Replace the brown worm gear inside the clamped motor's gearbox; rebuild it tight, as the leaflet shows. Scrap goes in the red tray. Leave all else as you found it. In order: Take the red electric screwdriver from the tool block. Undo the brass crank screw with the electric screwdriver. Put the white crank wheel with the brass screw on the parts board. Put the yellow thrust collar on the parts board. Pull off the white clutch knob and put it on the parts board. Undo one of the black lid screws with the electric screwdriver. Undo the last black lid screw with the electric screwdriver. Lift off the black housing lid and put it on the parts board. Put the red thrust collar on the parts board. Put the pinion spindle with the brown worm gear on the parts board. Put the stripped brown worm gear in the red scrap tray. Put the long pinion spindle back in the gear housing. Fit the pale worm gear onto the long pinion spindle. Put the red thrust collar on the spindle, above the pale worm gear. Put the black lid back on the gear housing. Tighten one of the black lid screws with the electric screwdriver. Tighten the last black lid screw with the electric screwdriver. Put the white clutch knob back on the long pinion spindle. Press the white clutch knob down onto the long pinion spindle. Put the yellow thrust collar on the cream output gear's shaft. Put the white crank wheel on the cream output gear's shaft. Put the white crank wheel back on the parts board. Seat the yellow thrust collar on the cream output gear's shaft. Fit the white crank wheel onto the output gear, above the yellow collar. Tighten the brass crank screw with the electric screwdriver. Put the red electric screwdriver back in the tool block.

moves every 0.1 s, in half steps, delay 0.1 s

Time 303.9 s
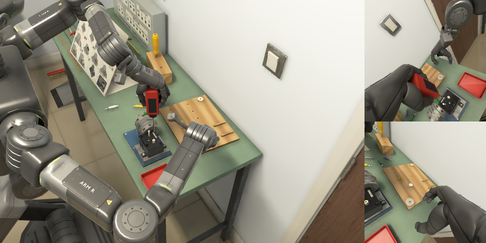C546 R521716424477596514555501583060t515509624i523584625m506584625r490540566l479540559e482670331 L487683443500600499400500490036t515480624i522430625m504429625r487433621l473433609e423632513

R498496470508488509500 L518532488
R497498486505492505500 L506522499
R495500495 L498510502
R498498498 L496502501t503461486i498521493
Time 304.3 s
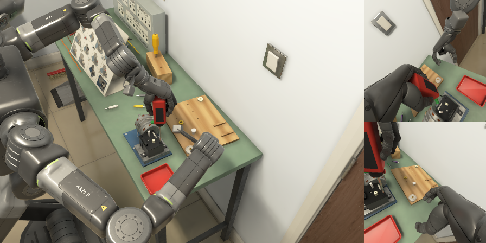C546 R521716419471594517549499587060t515509624i523584625m506584625r490540566l479540559e479670326 L491690440500600499401500490036t515480624i522430625m504429625r487433621l473433609e427636509

hold
hold
hold
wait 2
R496498503 L496494503
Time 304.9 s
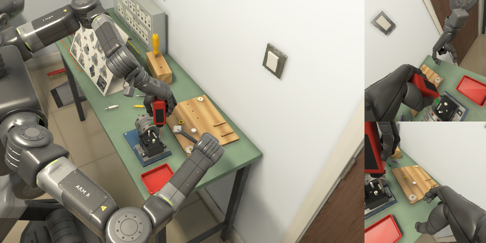C546 R522716418471594517549500587060t515509624i523584625m506584625r490540566l479540559e479670326 L491690440500600499401500490036t515480624i521430625m504430625r487433621l473433609e428636509

R494498503
hold
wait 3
L496496499498500500500
hold
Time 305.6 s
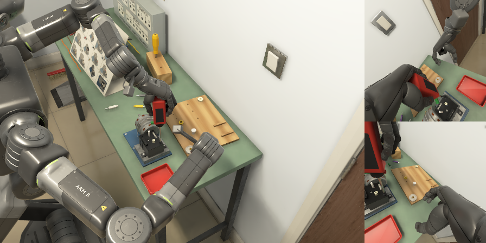C546 R521716419471594517549500587060t515509624i523584625m506584625r490540566l479540559e479670326 L491690440500600499401500490036t515480624i521430625m504430625r487433621l473433609e427636509

hold
hold
L498498500
L498504500498500500500
L496512501
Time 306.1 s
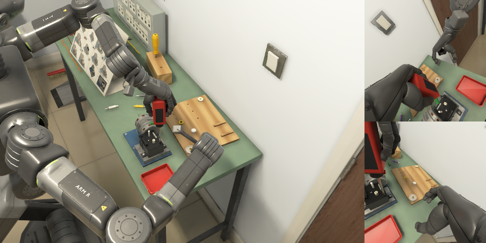C546 R521716419471594517549500587060t515509624i523584625m506584625r490540566l479540559e479670326 L491690440500600498401500490036t515480624i521430625m504430625r487433621l473433609e427637509

L496516501
L496518501
L496520501500500502500
L496518501
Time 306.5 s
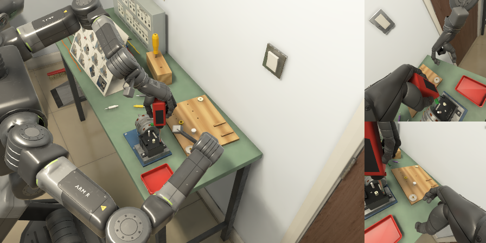C546 R521716419471594517549499587060t515509624i523584625m506584625r490540566l479540559e479670326 L491692440501600497400500490036t515480624i521430625m504430625r487433621l473433609e428638509

L496514501
R500498502
L496514503
L496512503
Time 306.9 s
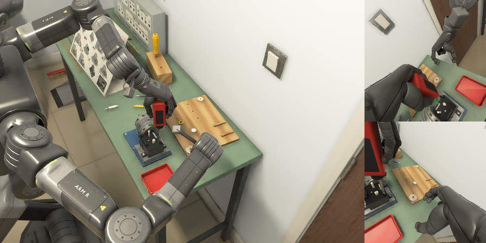C546 R521716419471594517549500587060t515509624i523584625m506584625r490540566l479540559e479670326 L491692440500600497400500490036t515480624i521430625m504430625r487433621l473433609e428638509

hold
hold
L494512501
Lt501461486m501512496
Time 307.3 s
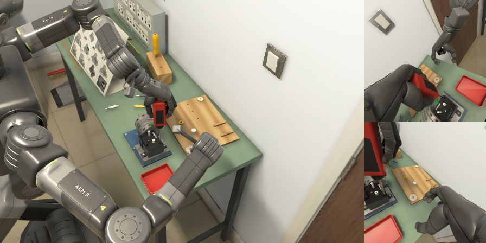C546 R521716419471594517549499587060t515509624i523584625m506584625r490540566l479540559e479670326 L491691440500600497400500490036t515480624i521430625m504430625r487433621l473433609e428638509

hold
L496512503
hold
hold
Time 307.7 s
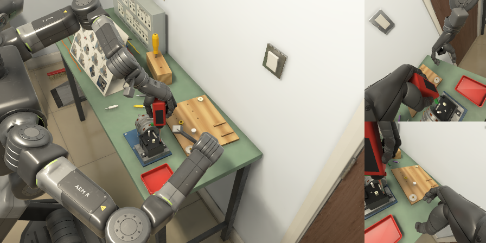C546 R521716419471594517549499587060t515509624i523584625m506584625r490540566l479540559e479670326 L491691440500600497400500490036t515480624i521430625m504430625r487433621l473433609e428638509

hold
L496512503
hold
hold
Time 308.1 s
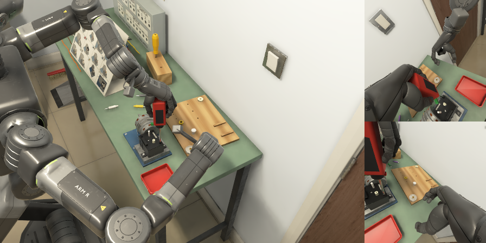C546 R521716419471594517549499587060t515509624i523584625m506584625r490540566l479540559e479670326 L491691440500600497400500490036t515480624i521430625m505430625r487433621l473433609e428638509

L494512501
hold
hold
L496512503
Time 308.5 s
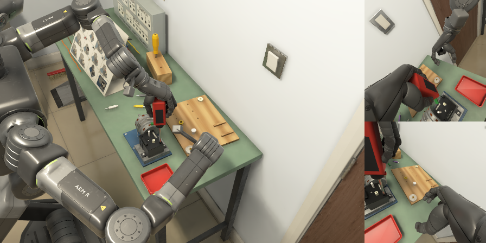C546 R521716419471594517549499587060t515509624i523584625m506584625r490540566l479540559e479670326 L491691440500600497401500490036t515480624i521430625m505430625r487433621l473433609e428638509

hold
hold
hold
hold
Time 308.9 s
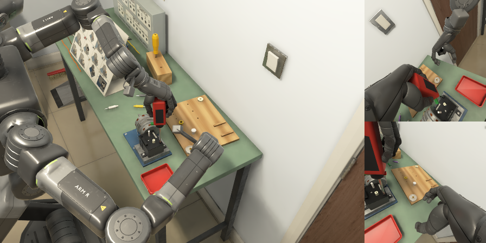C546 R521716419471594517549499587060t515509624i523584625m506584625r490540566l479540559e479670326 L491691440500600497400500490036t515480624i521430625m505430625r487433621l473433609e428638509

hold
L494512501
hold
hold
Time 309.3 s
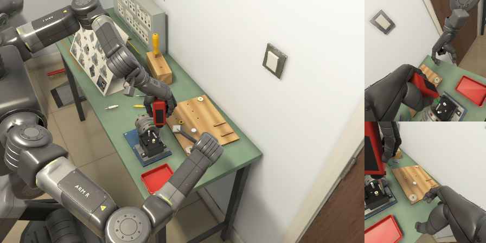C546 R521716419471594517549499587060t515509624i523584625m506584625r490540566l479540559e479670326 L491691440500600497401500490036t515480624i521430625m505430625r487433621l473433609e428638509

L496512503
hold
hold
hold
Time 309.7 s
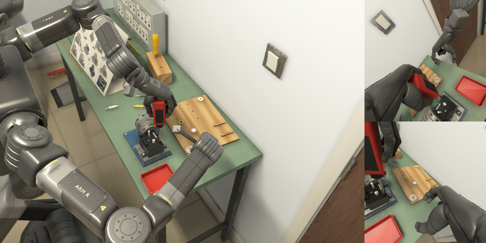C546 R521716419471594517549499587060t515509624i523584625m506584625r490540566l479540559e479670326 L491691440500600497400500490036t515480624i521430625m505430625r487433621l473433609e428638509

hold
hold
L496506501t503461486m500512496r501505499
L496502501
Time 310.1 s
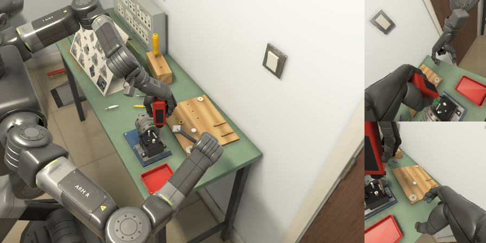C546 R521716419471594517549499587060t515509624i523584625m506584625r490540566l479540559e479670326 L491691440500600497400500490036t515480624i521430625m505430625r487433621l473433609e428638509

L496498501
L494494501
L494492499
L494488499
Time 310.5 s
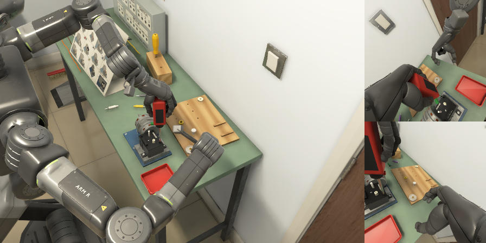C546 R521716419471594517549500587060t515509624i523584625m506584625r490540566l479540559e479670326 L491690440499600497401499490036t515480624i521430625m504429625r487432621l473433609e428638509

L492486500
L492484500
L491484504
L488484510
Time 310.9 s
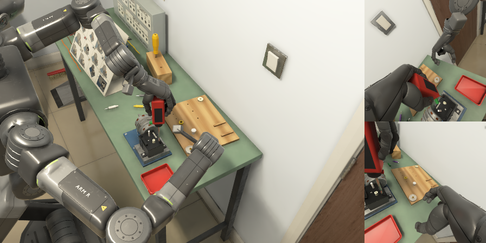C546 R521716419471594517549499587060t515509624i523584625m506584625r490540566l479540559e479670326 L490689439499600497401499490036t515480624i521430625m504429625r487432621l473433609e427637509

L473488519
L454492525
L438496528
L432498529e471490538
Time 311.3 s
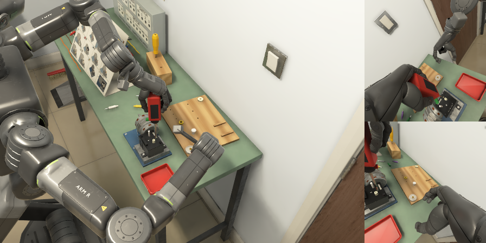C546 R521716419471594517549500587060t515509624i523584625m506584625r490540566l479540559e479670326 L485687442499600497400499490036t515480624i521430625m504429625r487432621l473433609e425636513

L440502526e472492536
L455506521e480496524
L474508513
L489508506
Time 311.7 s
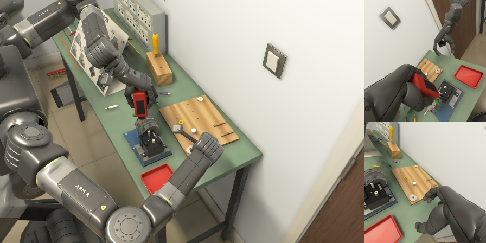C546 R521716419471594517549499587060t515509624i523584625m506584625r490540566l479540559e479670326 L474688447500600497401500490036t515480624i521430625m504429625r487432621l473433609e419635520

hold
hold
L496496499
hold
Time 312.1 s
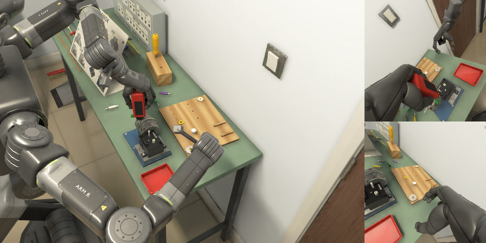C546 R521716419471594517549500587060t515509624i523584625m506584625r490540566l479540559e479670326 L473690448499600497401499490036t515480624i521430625m504429625r487432621l473433609e419635521

hold
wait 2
L496504503
L496512503
L496518503
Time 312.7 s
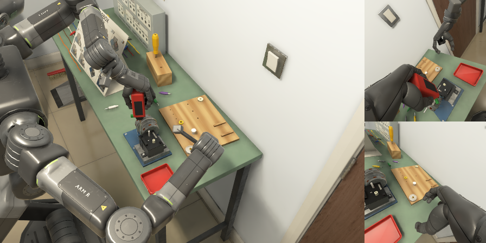C546 R521716419471594517549500587060t515509624i523584625m506584625r490540566l479540559e479670326 L473690448499600497401499490036t515480624i521430625m504429625r487432621l473433609e419635521

L496516501
L496518501
hold
L496514503
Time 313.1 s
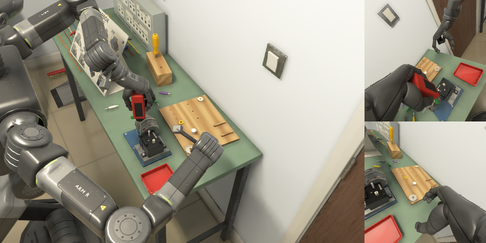C546 R521716419471594517549499587060t515509624i523584625m506584625r490540566l479540559e479670326 L473692448500600497400500490036t515480624i521430625m504429625r487432621l473433609e419637521

L496512503t504461486m500511497r500504499
hold
L496512503
L494510503
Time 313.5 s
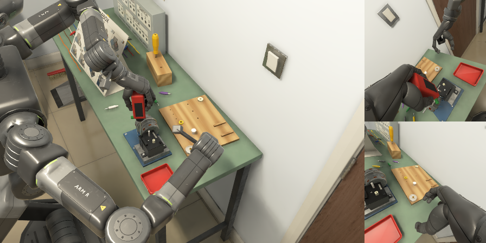C546 R521716419471594517549499587060t515509624i523584625m506584625r490540566l479540559e479670326 L473692448500600497400500490036t515480624i521430625m504429625r487433621l473433609e419637521

hold
hold
hold
hold
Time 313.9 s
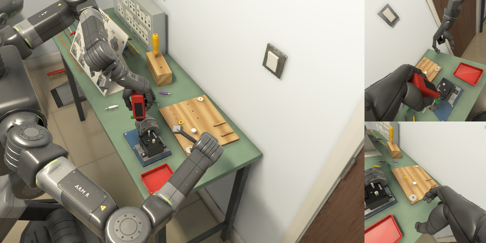C546 R521716419471594517549499587060t515509624i523584625m506584625r490540566l479540559e479670326 L473691448500600497400500490036t515480624i521430625m504429625r487433621l473433609e419637521

hold
L496510503
hold
hold
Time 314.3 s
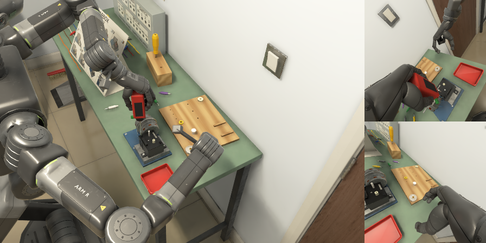C546 R521716419471594517549499587060t515509624i523584625m506584625r490540566l479540559e479670326 L473691448500600497400500490036t515480624i521430625m504429625r487433621l473433609e419637521

hold
hold
hold
hold
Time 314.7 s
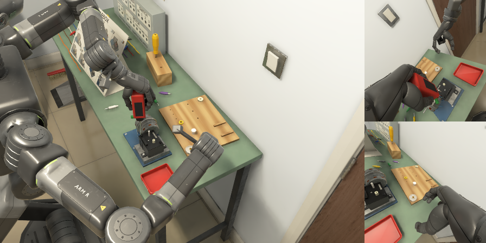C546 R521716419471594517549499587060t515509624i523584625m506584625r490540566l479540559e479670326 L473691448500600497400500490036t515480624i521430625m504429625r487433621l473433609e419637521

L496510503
hold
Lt502461485m501512496
hold
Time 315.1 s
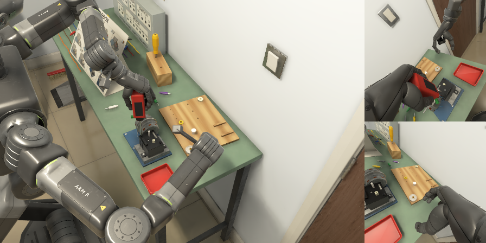C546 R521716419471594517549499587060t515509624i523584625m506584625r490540566l479540559e479670326 L473691448500600497400500490036t515480624i521430625m504429625r487433621l473433609e419636521

hold
hold
hold
hold
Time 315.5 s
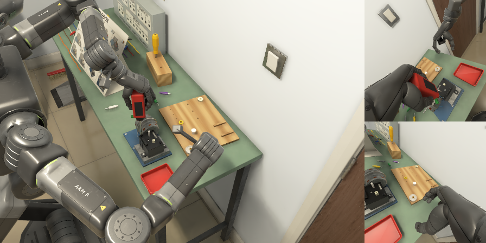C546 R521716419471594517549499587060t515509624i523584625m506584625r490540566l479540559e479670326 L473691448500600497400500490036t515480624i521430625m505429625r487432621l473433609e419636521

L496510501
hold
hold
L496512503
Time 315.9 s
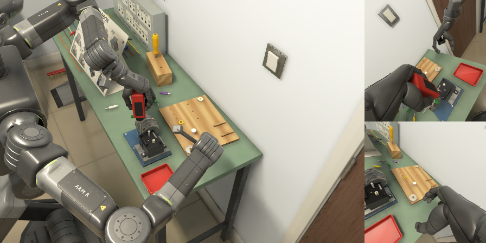C546 R521716419471594517549499587060t515509624i523584625m506584625r490540566l479540559e479670326 L473691448500600497400500490036t515480624i521430625m505429625r487432621l473433609e419636521

hold
hold
hold
L496510503
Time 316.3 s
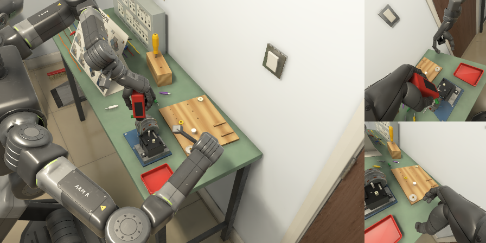C546 R521716419471594517549499587060t515509624i523584625m506584625r490540566l479540559e479670326 L473691448500600497400500490036t515480624i521430625m505429625r487432621l473433609e419636521

hold
hold
hold
hold
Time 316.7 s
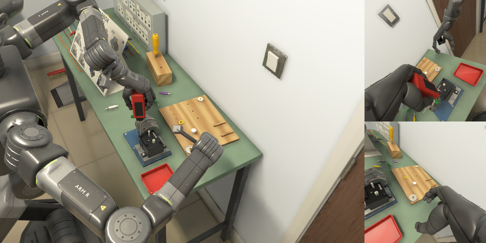C546 R521716419471594517549499587060t515509624i523584625m506584625r490540566l479540559e479670326 L473691448500600497400500490036t515480624i521430625m505429625r487432621l473433609e419636521

hold
Rt500501500i500499500m500499500 L496504503
Rt500507500i500493500m500493500 L496500503
Rt500512500i500488500m500488500 L496496501
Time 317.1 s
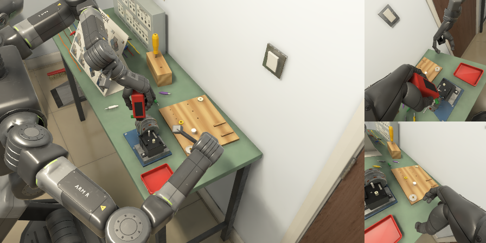C546 R521716419471594517549499587060t515509624i523584625m506584625r490540566l479540559e479670326 L473691448500600497400500490036t515480624i521430625m505429625r487432621l473433609e419636521

Rt500512500i500488500m500488500 L494492501
Rt500511500i500488500m500488500 L494490499
Rt500510500i500489500m500488500 L494486499t502461486m500512496r501505499
Rt500509500i500494500m500495500 L494484499
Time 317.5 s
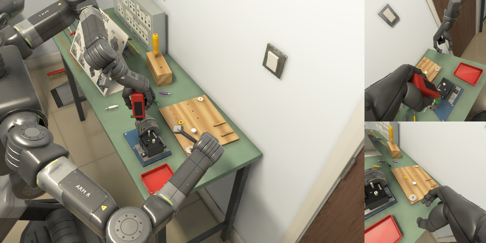C546 R521716419471594517549500587035t515521624i523571625m506571625r490540566l479540559e479670326 L473690448499600497401499490036t515480624i521430625m505429625r487432621l473433609e419636521

Rt500503500i500496500m500495500 L494482499
Rt500503500i500497500 L496478499
Ri500499500m500498500 L498470500
Rt501512497i500495499m500495498r500500498l500500499 L495458505500498500500
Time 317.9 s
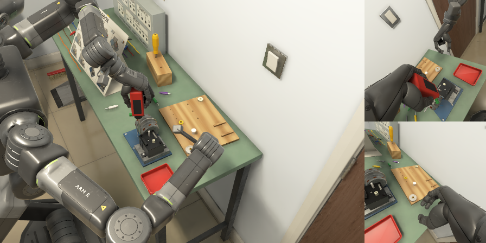C546 R521716419471594517549500587020t515528624i523563625m506563625r490540566l479540559e479670326 L472687447499600497401499490036t515480624i521430625m504429625r487432622l473433609e419635521

R496498499t500501500i501500500m500499500r500499500l500499500 L484450511500496500500
R490496490498506498500t500508498i500496499m500496499r500500499l500500499 L458458524502488500500
R481494475495512495500t499496501i500501500m500502501r500500501l500500501 L434474537502480500500e465468521
R474492458492518489500i500501501 L420486541504474499500
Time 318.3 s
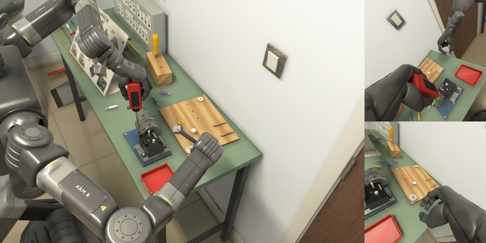C546 R521716418471594517550500587012t516534624i524561625m506560625r490540565l478539559e479670325 L469680450499600497401499487036t515480624i521430625m504429625r487432622l473433609e416630522

R465492445492522487500i500502501 L422488541504476499500
R461492434491528485500 L435492535504480501500
R457492425488532482500 L450492528502484502500
R455492421486534482500 L465494519502488502500
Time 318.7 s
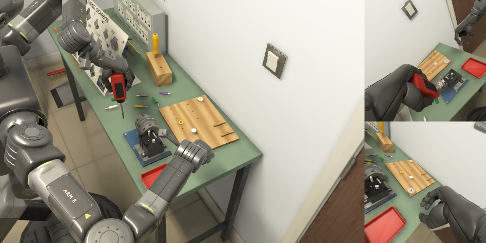C546 R516715408481597515562500578015t515532624i524562626m506562625r490540566l478539560e470664315 L455678457500600499404500471036t515480624i521430625m504429625r487432622l473433609e409625527

R455492423486532482500 L478494512
R458492429489530484500 L489498508500496500500
R460492436489528484500 L497498505500498500500
R468492447492524487500
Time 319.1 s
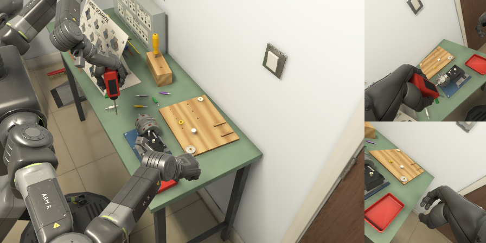C546 R508714392496599510578497563015t515532624i524562626m506562625r490540566l478539560e455655303 L450677460500600500406500466036t515480624i521430625m504429625r487432622l473433609e406624528

R474494458492520489500
R483498473495514493500
R489498484495508497500e482498493
hold
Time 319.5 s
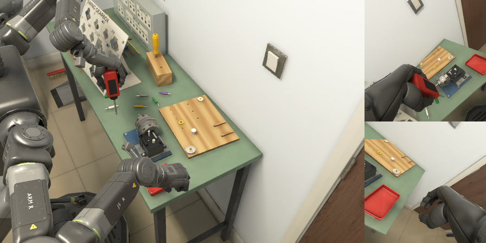C546 R503713383506600505586493551015t515532624i524562626m506562625r490540566l478539560e445649299 L450677460500600500406500465036t515480624i521430625m504429625r487432622l473433609e406624528

hold
R500500502500500500500
hold
R498498500
